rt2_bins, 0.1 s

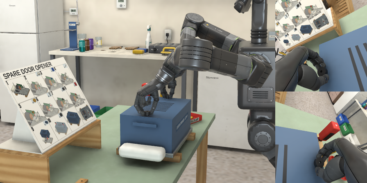R 389 -80 199, 0 0 -100, 77 -64 0, 18, tips 13 31 123, 24 64 125, 6 63 124, -10 40 62, -21 39 56. L 418 217 199, -1 0 -100, -97 -25 1, 18, tips 18 -31 124, 23 -63 125, 5 -64 124, -10 -40 61, -21 -40 55. Base. Camera 75 1726 630, 24 -95 -22, -97 -25 0

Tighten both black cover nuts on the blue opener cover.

0 128 128 128 128 128 94 246 128 128 128 128 128 128 128 128 128 128 128 127 128 128 128 128 128 128 128 127 93 248 128 128 128 128 128 128 128 128 128 128 128 128 128 128 127 128 128 128
